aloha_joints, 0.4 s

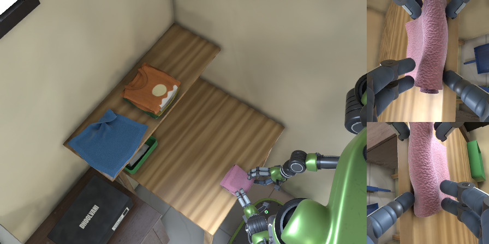R joints -22 -39 104 24 -45 -18, 288 -68 831, 73 54 -42, 50 0 87, 29, tips 0 -24 146, 12 22 147, -12 22 147. L joints -45 -36 103 11 -40 13, 288 25 831, 74 -53 -43, -50 0 -87, 31, tips 0 26 145, 12 -23 147, -12 -23 147. Torso joints 738. Base. Camera 188 499 2493, 29 -34 -90, -81 -58 -4
[-0.777, -0.628, 1.803, 0.187, -0.706, 0.227, 0.25, 0.000, 0.026, 0.145, 0.012, -0.023, 0.147, -0.012, -0.023, 0.147, -0.389, -0.684, 1.818, 0.423, -0.778, -0.308, 0.23, 0.000, -0.024, 0.146, 0.012, 0.022, 0.147, -0.012, 0.022, 0.147, 0.738, 0.000, 0.000, 0.000]

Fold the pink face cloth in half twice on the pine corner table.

[-0.800, -0.626, 1.782, 0.175, -0.684, 0.254, 0.14, 0.000, 0.020, 0.145, 0.012, -0.015, 0.147, -0.012, -0.014, 0.147, -0.401, -0.683, 1.800, 0.426, -0.757, -0.304, 0.11, 0.000, -0.015, 0.146, 0.012, 0.015, 0.147, -0.012, 0.015, 0.147, 0.738, 0.000, 0.000, 0.000]
